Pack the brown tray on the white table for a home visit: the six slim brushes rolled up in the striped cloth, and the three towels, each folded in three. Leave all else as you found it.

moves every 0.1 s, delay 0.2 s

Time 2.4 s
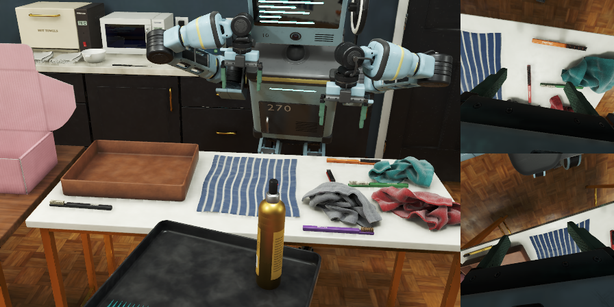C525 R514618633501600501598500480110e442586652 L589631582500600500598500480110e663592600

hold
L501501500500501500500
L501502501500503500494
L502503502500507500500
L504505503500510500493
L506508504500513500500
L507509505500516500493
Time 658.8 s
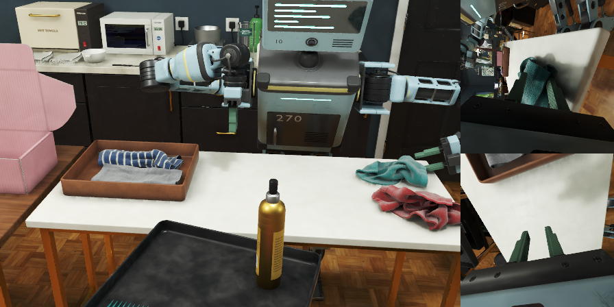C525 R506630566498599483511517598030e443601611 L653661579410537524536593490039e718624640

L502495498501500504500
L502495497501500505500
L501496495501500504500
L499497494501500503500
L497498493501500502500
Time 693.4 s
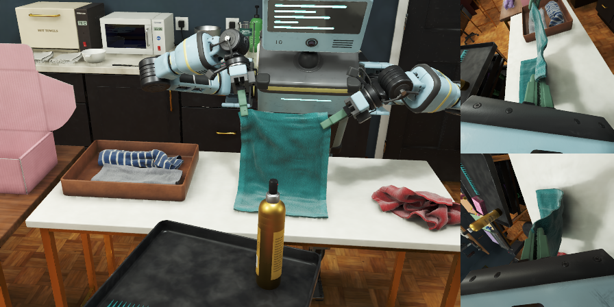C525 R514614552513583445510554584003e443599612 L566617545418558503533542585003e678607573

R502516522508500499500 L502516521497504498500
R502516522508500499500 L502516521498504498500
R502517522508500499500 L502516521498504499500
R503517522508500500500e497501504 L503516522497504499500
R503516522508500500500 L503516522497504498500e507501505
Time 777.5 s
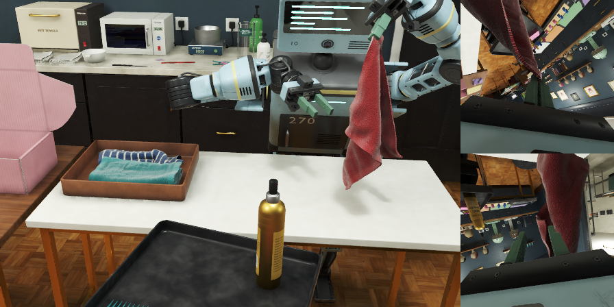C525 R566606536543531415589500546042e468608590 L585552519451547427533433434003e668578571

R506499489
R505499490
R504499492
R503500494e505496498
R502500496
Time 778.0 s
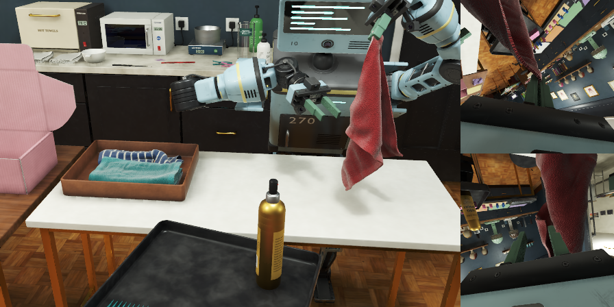C525 R570605530544531415589500546042e472608587 L585552519451547427533433434003e668578571

hold
R501499500
hold
R500500500
hold
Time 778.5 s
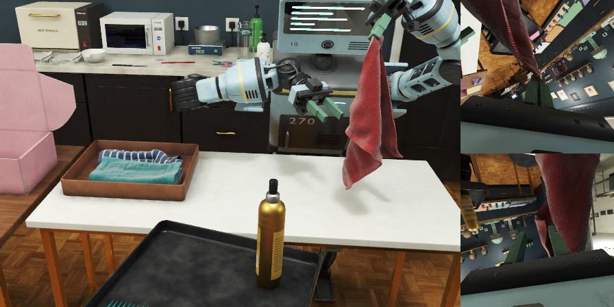C525 R571605528544531415589500546042e473608586 L585552519451547427533433434003e667578571

hold
hold
R499500500
hold
hold
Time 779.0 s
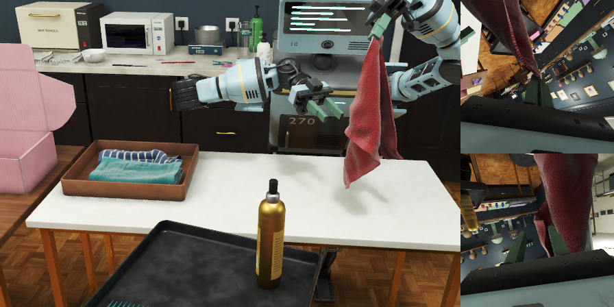C525 R571605528544531415589500546042e473608586 L585552519451547427533433434003e667578571

hold
R501500499
R502501498
R502501496
R503501494
R504502492
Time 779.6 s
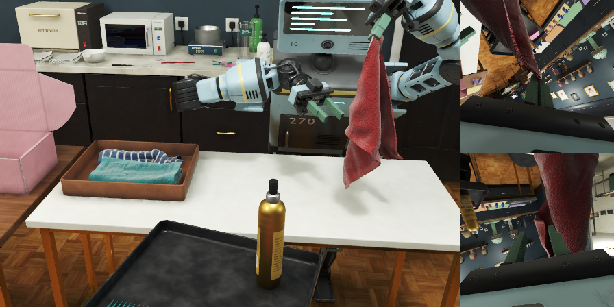C525 R571606527544531415589500546042e473608586 L585552519451547427533433434003e667578571

R505503491
R505502491
R505502491
R505502491
R505502491
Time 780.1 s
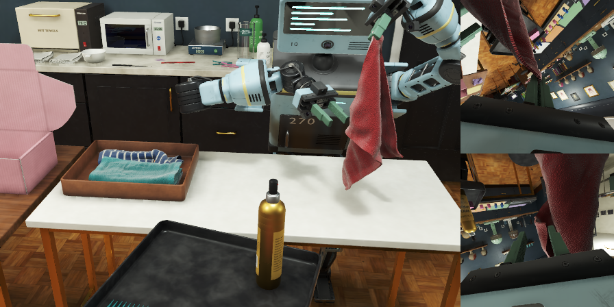C525 R573607523544531415589500546042e475609584 L585552519451547427533433434003e667578571

R504501492
R504501494
R503501496
R501500497
hold
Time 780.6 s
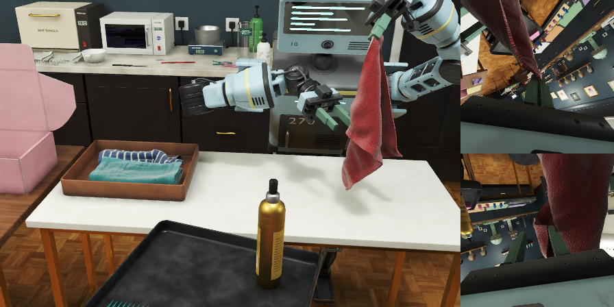C525 R576608519544531415589500546042e478610582 L585552519451547427533433434003e667578571

R500500500
hold
hold
hold
hold
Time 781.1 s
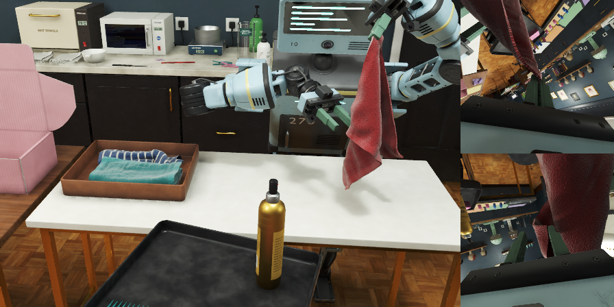C525 R576608518544531415589500546042e479610582 L585552519451547427533433434003e667578571

R502500498500500500494
R503500497
R503500498500500500494
hold
R500500500500501500494 L500500500
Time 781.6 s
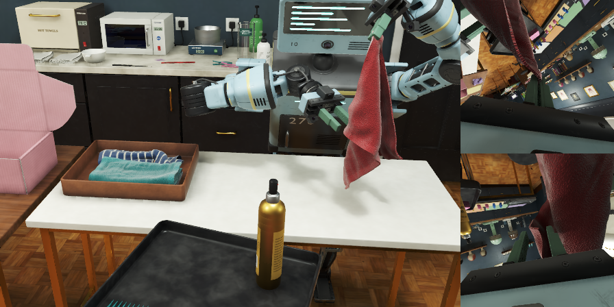C525 R576608517544531415589500546032e480610581 L585552519451547427533433434003e667578571

hold
R500500500500500500494
hold
R499499500500500500494
hold
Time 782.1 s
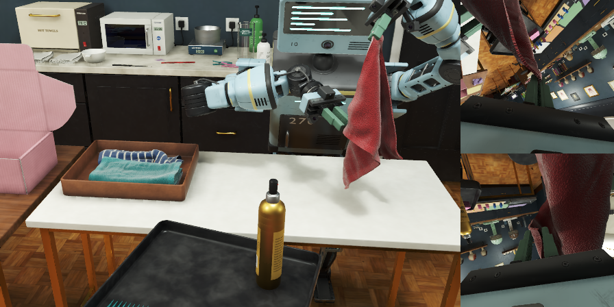C525 R577608517543531415589500545020e480610581 L585552519451547427533433434003e667578571

R500500500
R500500500500500500496
hold
R500500500500500500497
hold
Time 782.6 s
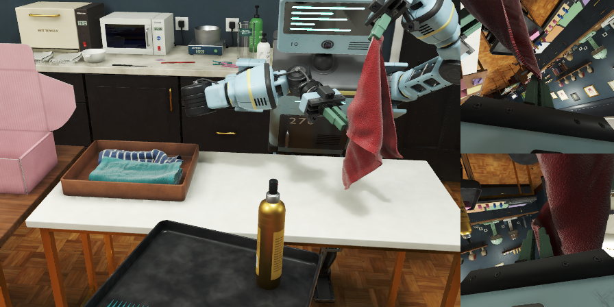C525 R576608517543531415589500545009e480610581 L585552519451547427533433434003e667578571

R500500500500500500497
hold
hold
hold
hold
R500500500500500500504
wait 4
R496498501500499502500 L501500500501501501500
R491496502500499504500e492491506 L501500500502502502500
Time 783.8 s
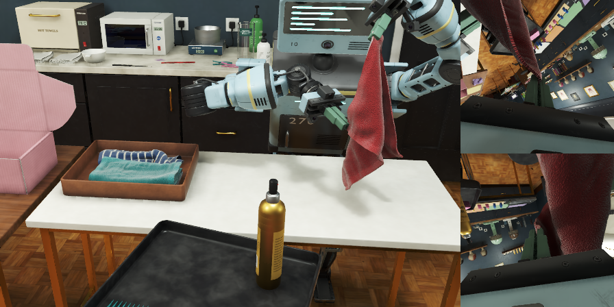C525 R576608517543531415589500545003e480610581 L585552519451547427533433434003e667578571

R488494502499499506500e490487508 L501500500503503502500
R487494502499498507500 L500500501504503502500
R487494502499498508500 L500501501504503502500
R486492503499498508500 L500501501504504502500
R485491503499498508500 L501501500505504502500
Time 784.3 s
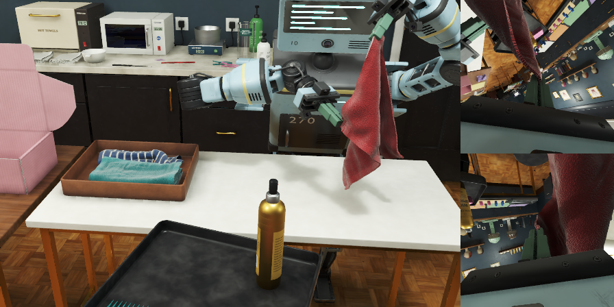C525 R572605518542533416588508547003e476606584 L585552519447549431532436430003e668579570

R484491503499498509500 L500501501505505503500
R483491503499497510500 L499502501505505503500
R483490503499497510500 L500502501506505503500
R483489504498498510500 L499503501506505502500
R482489504498498511500 L498503501506505502500
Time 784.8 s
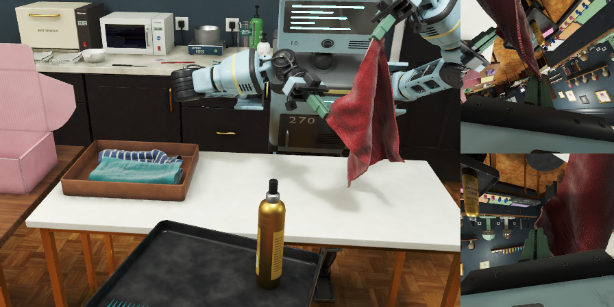C525 R564601520540539417583523551003e471600589 L585552520439552440529444422003e668581569

R482489504499497511500 L498504501506505503500
R482489503499497511500 L498505501506506503500
R482489503498497511500 L498505501507506503500
R482489503498497512500e493489512 L498505501507506503500
R482489504498497512500 L497506501506506503500
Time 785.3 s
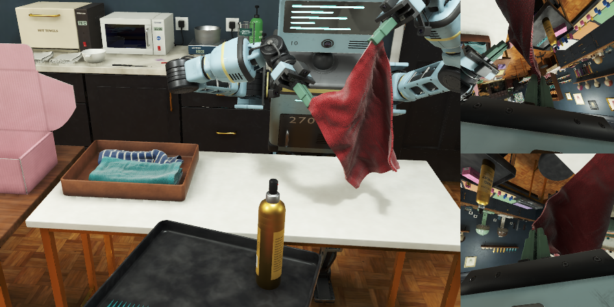C525 R554595522536544418574540554003e466595595 L585554520431555453523454414003e667583568

R482489504499497512500 L496507501506506503500
R482489504499497512500 L496507501507506503500
R483490503498497512500 L497508501507506503500
R483490503498497512500 L497508501507505503500
R483490504498498511500 L496509502507506503500
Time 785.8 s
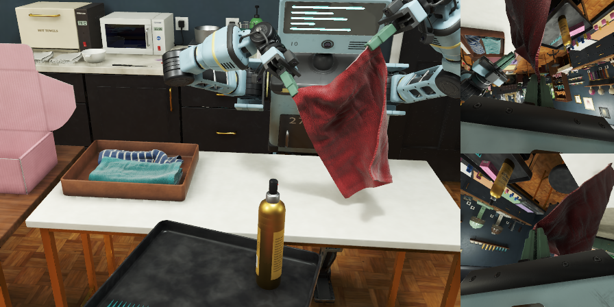C525 R544589524531550419560556557003e463591600 L583558521424556468515467407003e665587565

R484490504498498511500e497500503 L495509502506506503500
R485491503499497511500e498501501 L495509501506506503500
R485492502499497512500e498499503 L496510501506505503500
R485491503498497511500e498501502 L496511501506505503500
R486492504498498511500e499502500 L495511501506505503500
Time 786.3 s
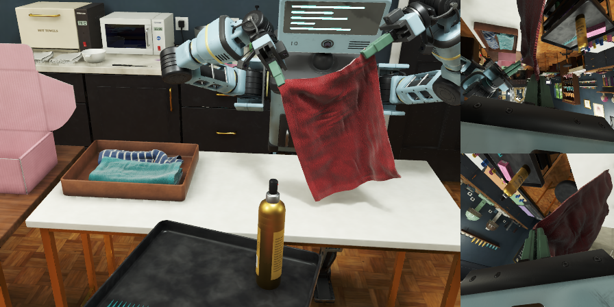C525 R535584526525553419543569558003e461589603 L581562521418555483506479403003e663592563

R486492503499498510500e499500501 L495510501506505502500
R487493502499498510500 L496510501506505502500
R488492503498498509500 L495510502505505503500
R489493503498498509500 L495510501505505502500
R490493502499498508500e500500500 L495509501505504502500
